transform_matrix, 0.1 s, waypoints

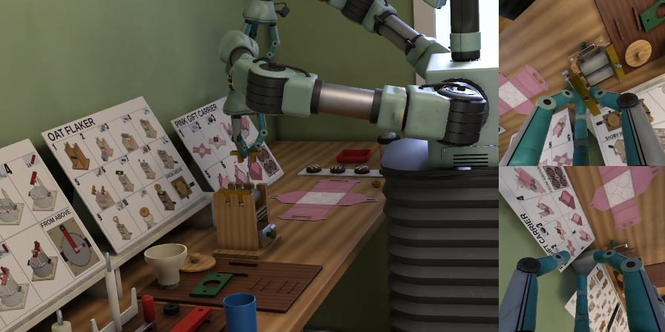R 574 -302 421, 23 -3 -97, -42 90 -13, 42, tips 0 -29 147, 25 15 147, -25 15 147. L 531 2 232, 0 0 -100, 16 99 0, 8, tips 0 20 147, 7 -5 145, -4 -5 146. Base. Camera 17 1798 670, 27 -93 -25, -96 -25 -9
right matrix: -0.879 -0.417 0.233 0.574 -0.436 0.899 -0.033 -0.302 -0.195 -0.131 -0.972 0.421; gripper: 0.042; thumb: 0.000 -0.029 0.147; index: 0.025 0.015 0.147; middle: -0.025 0.015 0.147
left matrix: -0.987 0.161 -0.004 0.531 0.161 0.987 0.000 0.002 0.004 -0.001 -1.000 0.232; gripper: 0.008; thumb: 0.000 0.020 0.147; index: 0.007 -0.005 0.145; middle: -0.004 -0.005 0.146
base: 0.000 0.000 0.000

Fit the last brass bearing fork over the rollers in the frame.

right matrix: -0.878 -0.419 0.233 0.573 -0.438 0.898 -0.036 -0.301 -0.194 -0.134 -0.972 0.421
left matrix: -0.990 0.141 0.000 0.533 0.141 0.990 -0.004 -0.007 -0.001 -0.004 -1.000 0.200; gripper: 0.000; thumb: 0.000 0.008 0.141; index: -0.003 0.002 0.138; middle: 0.007 0.005 0.138
